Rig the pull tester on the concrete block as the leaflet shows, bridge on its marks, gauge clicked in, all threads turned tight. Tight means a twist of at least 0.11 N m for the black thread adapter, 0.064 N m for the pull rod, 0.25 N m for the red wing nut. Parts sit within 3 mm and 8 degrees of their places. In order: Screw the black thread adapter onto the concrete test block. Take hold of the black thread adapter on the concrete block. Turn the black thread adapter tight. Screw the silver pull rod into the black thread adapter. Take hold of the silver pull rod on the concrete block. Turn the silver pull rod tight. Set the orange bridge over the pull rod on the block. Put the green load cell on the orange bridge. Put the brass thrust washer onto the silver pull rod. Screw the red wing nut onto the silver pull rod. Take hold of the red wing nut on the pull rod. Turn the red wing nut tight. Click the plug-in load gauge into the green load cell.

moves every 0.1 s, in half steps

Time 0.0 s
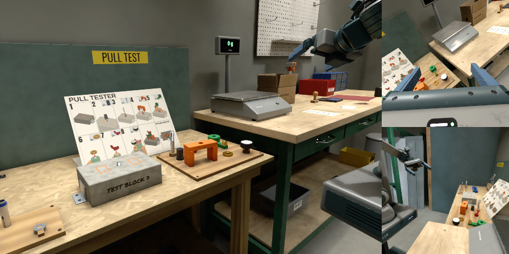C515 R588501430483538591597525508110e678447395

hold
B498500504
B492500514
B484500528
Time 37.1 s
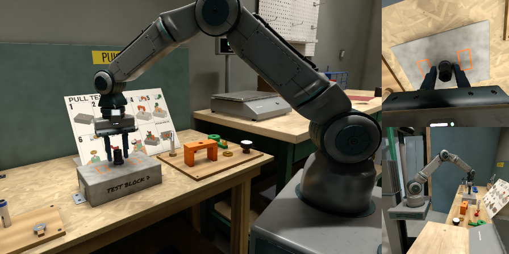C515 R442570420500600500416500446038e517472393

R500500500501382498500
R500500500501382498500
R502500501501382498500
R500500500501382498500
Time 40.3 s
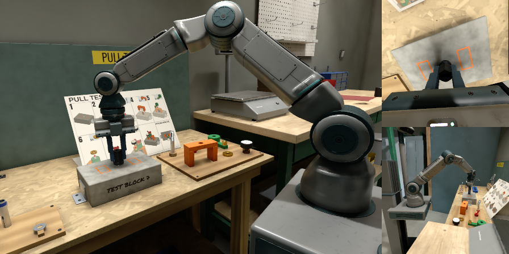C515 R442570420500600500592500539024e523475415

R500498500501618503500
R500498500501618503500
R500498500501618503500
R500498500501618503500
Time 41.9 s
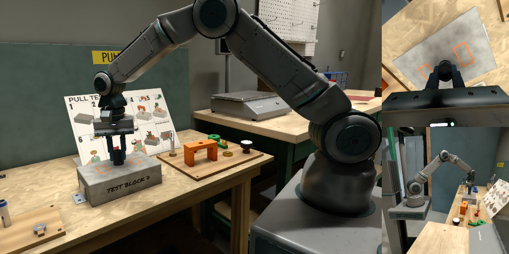C515 R442571421501600499402501482024e515473390

R499498497502618501500e489506458
R499498497502618501500
R499498497501618503500
R499498497501618503500
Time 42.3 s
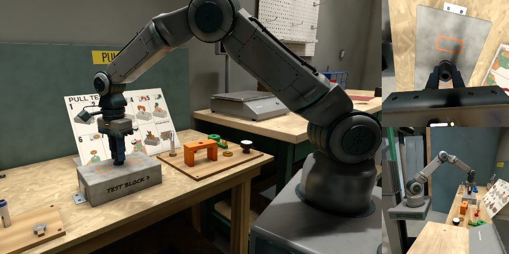C515 R443571421501600499427501569024e513475383

R499500497501618503500
R499500497501618503500
R499500497501618503500
R499500497501604503500
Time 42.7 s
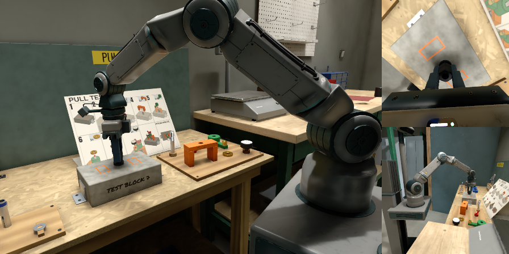C515 R443571421501600499492501600024e510477377

R499500497502562501500
R499498497502522501500
hold
hold
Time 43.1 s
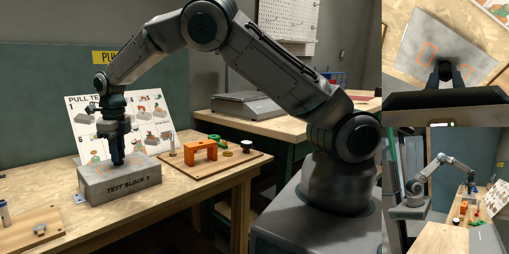C515 R443571421501600500530500595024e510478375

R498498499502498501514
hold
hold
hold
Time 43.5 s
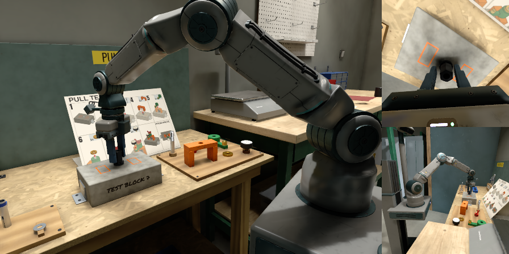C515 R442570420500600500530500595038e510478374

R502502501500486500500
R503502499500444500500
R502500501500404500500
R501498503500386500500
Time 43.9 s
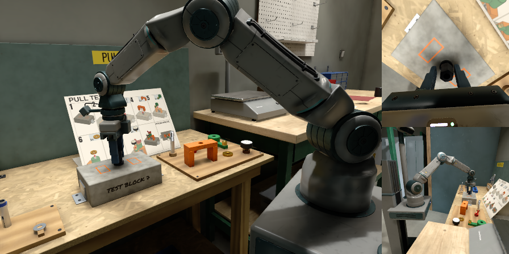C515 R442571420500600500495500600038e511476377

R499498502501382498500
R500500500501382498500
R500500500500382500500
R500500500500382500500
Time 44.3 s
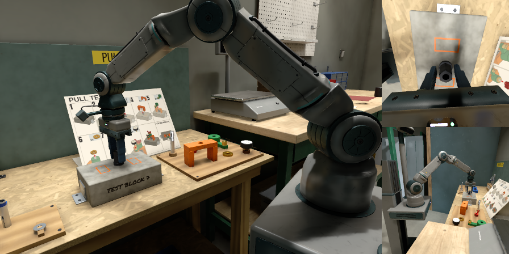C515 R442571421500600500422500563038e513474384

R500500500501382498500
R500500500501382498500
R500498500500382500500
R502498501500382500500
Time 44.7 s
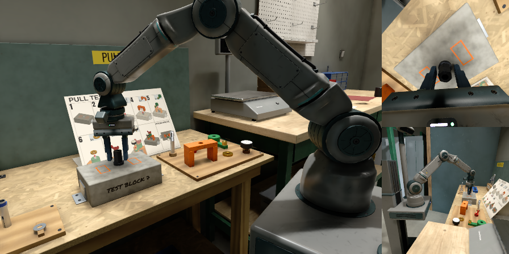C515 R442571420500600500401500484038e516473390

R502500501501382498500
R500500500501382498500
R500500500501384498500
R500500500501384498500
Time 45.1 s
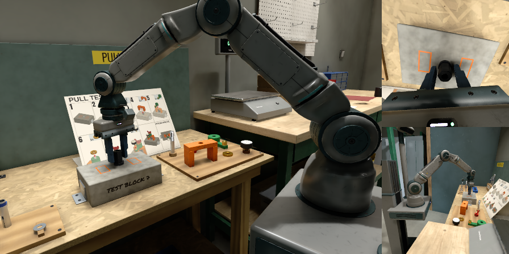C515 R442570420500600500445500416038e518472396

R500500500501382498500
R500500500501382498500
R502500501501382498500
R502500501501382498500
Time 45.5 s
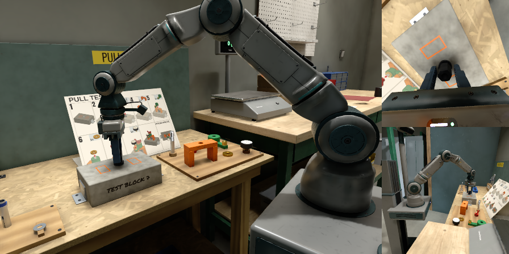C515 R442570420500600500526500403038e520472403

R500500500499382497500
R500500500499382497500
R500500500500382500500
R500500500500382500500
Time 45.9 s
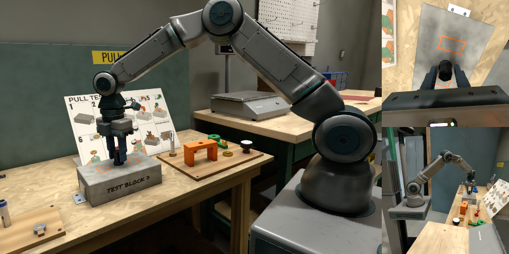C515 R442570420500600500584500445038e522474410

R501500498501382498500
R500502500501382498500
R500500500501382498500
R502500501501382498500
